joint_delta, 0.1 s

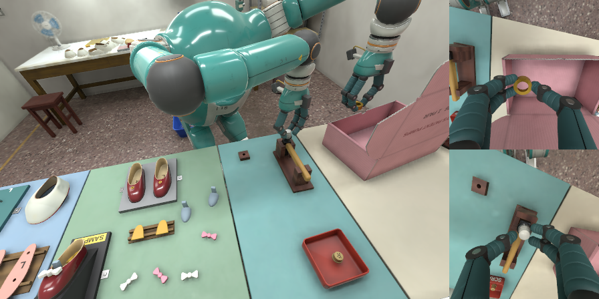R joints 127 41 -80 110 98 -86 6, 410 23 111, -1 -1 -100, -2 100 -1, 19, tips 0 -20 145, 12 19 147, -12 14 145. L joints 145 78 -105 112 -70 79 134, 487 209 166, 1 0 -100, 26 97 0, 19, tips 0 18 145, 12 -19 146, -12 -18 146. Torso joints 310. Base. Camera 727 -362 507, -65 33 -69, 54 84 -10

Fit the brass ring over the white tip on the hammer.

R500500500500500499500507t500497500i500503500m500506501 L500500500500500500500484t500482493i500515495m500512496 B500500500
